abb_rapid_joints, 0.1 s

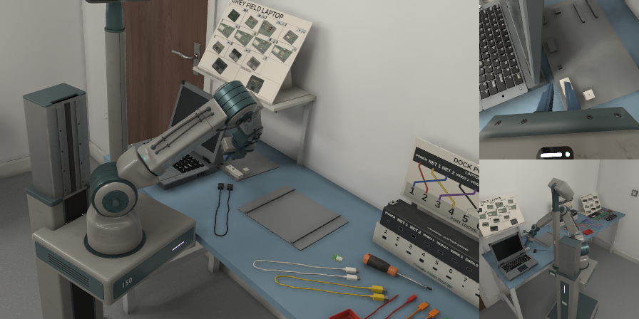R joints -52 52 46 98 -1 26 113, 12 600 76, -51 30 -80, 53 85 -1, 20. Torso joints 490. Base. Camera 963 -824 1013, -47 74 -48, 82 57 8
MoveAbsJ [-51.6,51.7,45.8,98.1,-1.0,26.0,112.8], vmax, fine, tool0;
g_MoveTo 19.7;
Set_torso [490.1];
Set_base [0.0,0.0,0.0];

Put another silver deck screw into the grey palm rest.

MoveAbsJ [-51.4,54.1,46.1,95.2,-1.2,26.5,111.2], vmax, fine, tool0;
